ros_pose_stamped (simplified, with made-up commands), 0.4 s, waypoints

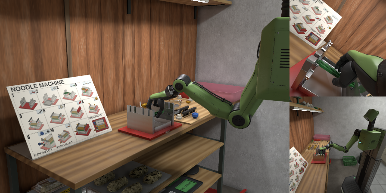R 596 -273 84, 22 -8 -97, 94 -25 23, 28, tips 14 26 124, 24 69 126, 7 68 126, -10 40 64. Base. Camera 93 965 469, 40 -89 -22, -91 -41 0
pose: {position: {x: 0.5957, y: -0.2728, z: 0.0843}, orientation: {x: 0.787, y: 0.605, z: 0.061, w: 0.100}}
gripper: {position: 0.0277}
thumb: {thumb_x: 0.0143, thumb_y: 0.0256, thumb_z: 0.1240}
index: {index_x: 0.0237, index_y: 0.0689, index_z: 0.1259}
middle: {middle_x: 0.0067, middle_y: 0.0678, middle_z: 0.1256}
ring: {ring_x: -0.0099, ring_y: 0.0404, ring_z: 0.0640}
base: {forward: 0.0000, left: 0.0000, turn_left: 0.000}

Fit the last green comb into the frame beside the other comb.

pose: {position: {x: 0.5958, y: -0.2729, z: 0.0972}, orientation: {x: 0.789, y: 0.603, z: 0.065, w: 0.099}}
thumb: {thumb_x: 0.0144, thumb_y: 0.0248, thumb_z: 0.1241}
index: {index_x: 0.0237, index_y: 0.0694, index_z: 0.1259}
middle: {middle_x: 0.0067, middle_y: 0.0679, middle_z: 0.1256}
ring: {ring_x: -0.0099, ring_y: 0.0408, ring_z: 0.0651}
base: {forward: 0.0000, left: 0.0000, turn_left: 0.001}
